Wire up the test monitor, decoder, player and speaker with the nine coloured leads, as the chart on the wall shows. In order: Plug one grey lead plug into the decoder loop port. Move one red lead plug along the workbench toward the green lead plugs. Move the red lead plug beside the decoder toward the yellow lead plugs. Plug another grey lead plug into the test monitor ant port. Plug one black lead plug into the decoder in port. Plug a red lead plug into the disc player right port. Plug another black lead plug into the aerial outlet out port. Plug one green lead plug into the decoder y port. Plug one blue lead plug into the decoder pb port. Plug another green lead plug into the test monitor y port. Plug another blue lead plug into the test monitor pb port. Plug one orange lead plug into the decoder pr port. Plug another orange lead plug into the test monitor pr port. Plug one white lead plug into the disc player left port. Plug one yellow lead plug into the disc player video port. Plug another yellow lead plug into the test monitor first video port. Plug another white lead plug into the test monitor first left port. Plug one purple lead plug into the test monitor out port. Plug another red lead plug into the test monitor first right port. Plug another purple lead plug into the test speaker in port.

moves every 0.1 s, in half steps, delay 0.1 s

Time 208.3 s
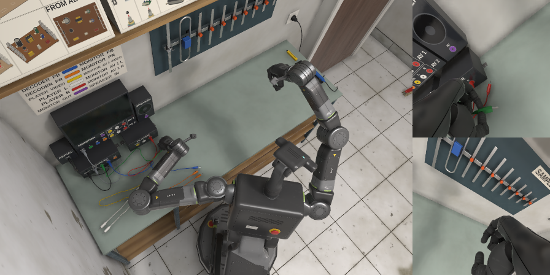C564 R590769450500600500464500593008t518531606i518564608m507543574r490540566l478539560e647771391 L475881422496600497565500424001t517465607i519444608m506455563r490457556l478458551e452833337

L496402466504488498500e505516484
L483394453508478497500t501494497e506518475
L464396447512468495500t501493496i501506496e509510465
L434416453518456495500t501492496i501507496e512498449
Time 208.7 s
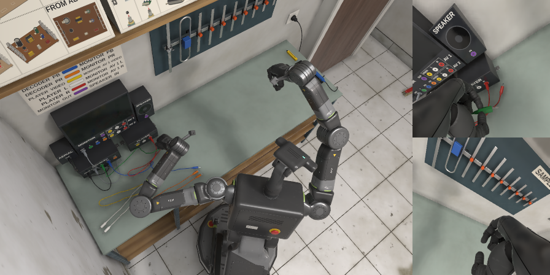C564 R590769450500600500464500593008t518531606i518564608m507543574r490540566l478539560e646771391 L472860415498600502575503433001t517465606i519444608m506455563r490457556l478458551e454837332

L405444463522446496500t501491496i501508496m500500499e517482435
L386466474524442498500t502490495i502509495e520480438
L376482479526440502500t501491496i501508496e519490453
L376492483526442504500t501492496i501507496e514504469
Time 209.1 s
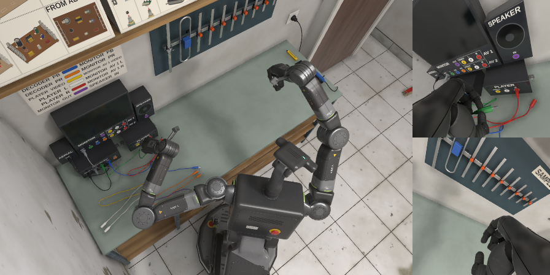C564 R590769449500600500464500593008t518531606i518564608m507543574r490540566l478539560e647771391 L455853410498599515592508461000t517465606i519444608m506455563r490457556l478458551e456834323

L376498483525444506500t501491496i502508496e508506479
L378504481523446508500t501490495i502509495e505506490
L376506481521446510500
L378512479521448514500
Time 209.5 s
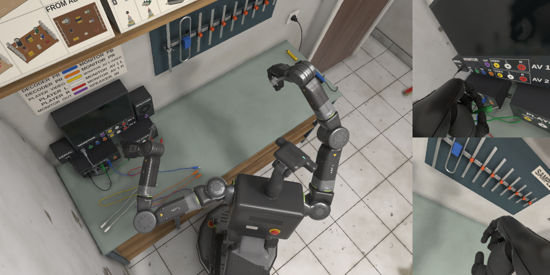C564 R590769449500600500464500593008t518531606i518564608m507543574r490540566l478539560e647771391 L430853407487595528599514499000t517465607i519444608m506455562r490457556l478458551e458835318

L380514479519448517500
L386518480517452517500
L393520484515456515500e488506531
L413522490511464513500
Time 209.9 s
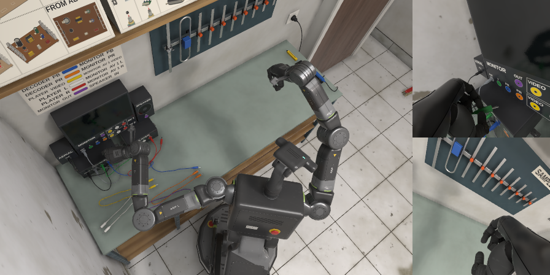C564 R590769449500600500464500593008t518531606i518564608m507543574r490540566l478539560e647771391 L406856403468589532592521534000t517465606i519444608m506455562r490457556l478458551e458835319

L429522495509472511500
L440524502505478512500
L448528508505482510500
L457532515502486506500
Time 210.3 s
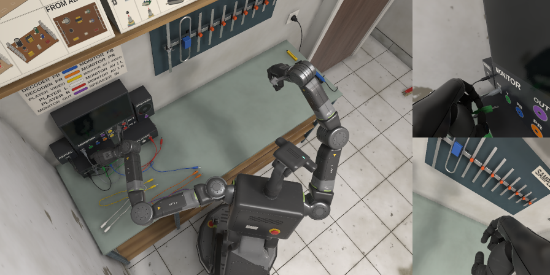C564 R590769449500600500464500593008t518531606i518564608m507543574r490540566l478539560e647771391 L390862403455585529581525552000t517465606i519444608m506455562r490457556l478458551e455835327

L469528518502492504500
L483518511
hold
Lt501493497i501507496
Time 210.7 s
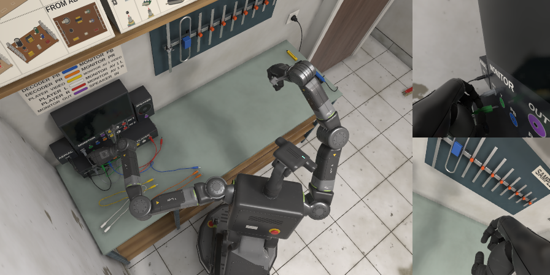C564 R590769450500600500464500593008t518531606i518564608m507543574r490540566l478539560e647771391 L385866405453584528579526555000t517465606i519444608m506455562r490457556l478458551e454835331

Lt501496498i501505497
hold
L500496502500496502500i500505497m500500501
L498496506502490502500
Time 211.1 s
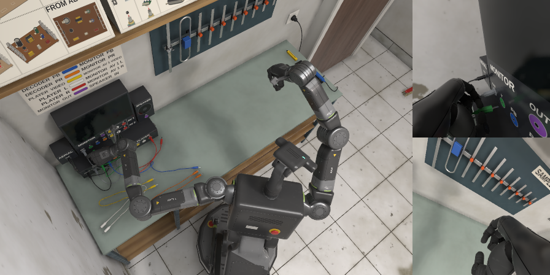C564 R590769449500600500464500593008t518531606i518564608m507543574r490540566l478539560e647771391 L385866405453584528579526556001t517465607i519444608m506455562r490457556l478458551e454835331

L497496508504488502500
L497496508504488502500
L496496504502490502500
L496496506
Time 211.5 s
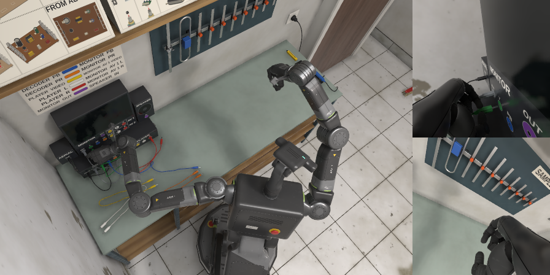C564 R590769450500600500464500593008t518531606i518564608m507543574r490540566l478539560e647771391 L384866407450583526574526562001t517465607i519444608m506455563r490457556l478458551e453835334

L496498506
L496496506502500502500
L498496504
hold
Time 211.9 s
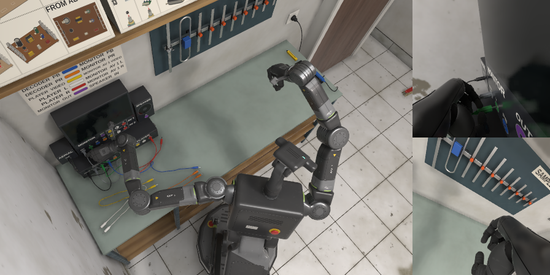C564 R590769449500600500464500593008t518531606i518564608m507543574r490540566l478539560e647771391 L383866408449582525573526563001t517465607i519444608m506455563r490457556l478458551e452835337

Lt501494497
Lt501493497i501506497
Lt501492496i502507496
Lt501489495i502510494
L498496504t502483491i503515490r500500501l501500501
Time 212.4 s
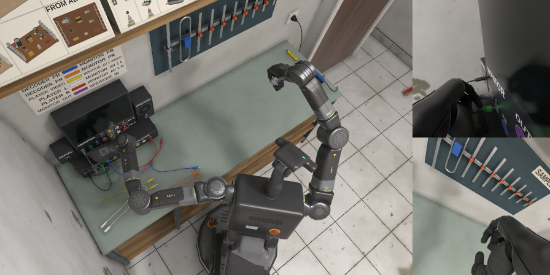C564 R590769449500600500464500593008t518531606i518564608m507543574r490540566l478539560e647771391 L383866408449582526573526563000t517465606i519444608m506455563r490457556l478458551e452835337

L497496508t503479487i504519486
L495496512502502502500t503480488i504518487r499500500
L493496517t504479486i505520485r500500499l500500499
L495496518m500500499
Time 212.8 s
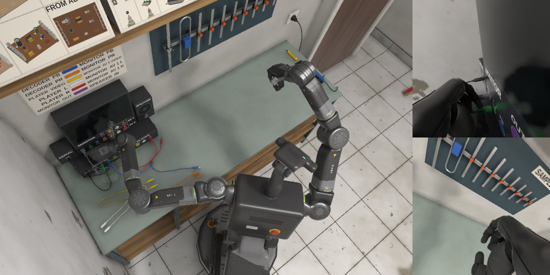C564 R590769449500600500464500593008t518531606i518564608m507543574r490540566l478539560e647771391 L382866409448581526573526563000t516464606i519444608m506455563r490457557l478458552e452835338

L496496522500500500500
L496496522t505479487
L496496522
L495496520
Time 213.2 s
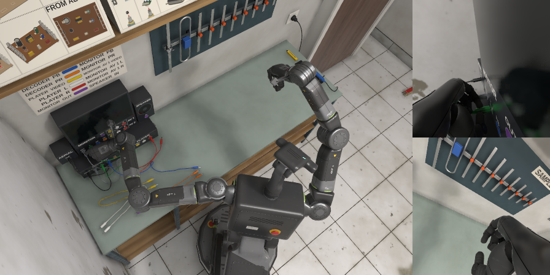C564 R590768449500600500464500593008t518531606i518564608m507543574r490540566l478539560e646771391 L381865411448581526573526564000t514463605i518443609m506455562r490457556l478458551e452834340

L499496516
hold
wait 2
L501496508
L502496500500500500500
